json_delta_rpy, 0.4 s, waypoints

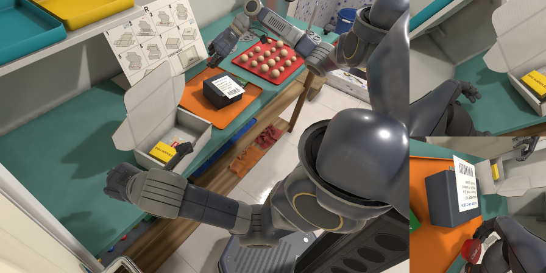R 566 -365 928, 58 -7 -81, -6 99 -12, 44, tips 15 16 125, 24 74 125, 7 75 126, -10 42 57, -22 42 52. L 442 263 972, 13 -15 -98, -99 3 -14, 62, tips 15 -8 124, 24 -85 125, 7 -85 125, -10 -41 66, -21 -39 59. Base. Camera 149 462 1544, 31 -57 -76, -87 -50 2

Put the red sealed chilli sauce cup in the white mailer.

{"right": {"position": {"x": -19.3, "y": 57.9, "z": 33.2}, "rotation": {"roll": 0.4, "pitch": 0.0, "yaw": -17.7}, "grip": 0.30, "thumb": {"thumb_x": 0.3, "thumb_y": 12.6, "thumb_z": -1.5}, "index": {"index_x": -0.6, "index_y": -5.3, "index_z": -0.9}, "middle": {"middle_x": -0.4, "middle_y": -7.3, "middle_z": -2.1}, "ring": {"ring_x": -0.2, "ring_y": 0.2, "ring_z": -0.1}, "little": {"little_x": 0.7, "little_y": -0.8, "little_z": 0.5}}, "left": {"position": {"x": 0.1, "y": 0.2, "z": 0.0}, "thumb": {"thumb_x": 0.1, "thumb_y": -0.1, "thumb_z": 0.0}, "index": {"index_x": -0.1, "index_y": 0.0, "index_z": -0.2}, "middle": {"middle_x": 0.0, "middle_y": -0.1, "middle_z": 0.0}, "ring": {"ring_x": 0.0, "ring_y": 0.1, "ring_z": -0.5}, "little": {"little_x": 0.3, "little_y": 0.0, "little_z": 0.2}}, "base": {"forward": -0.1, "left": 0.1, "turn_left": 0.0}}
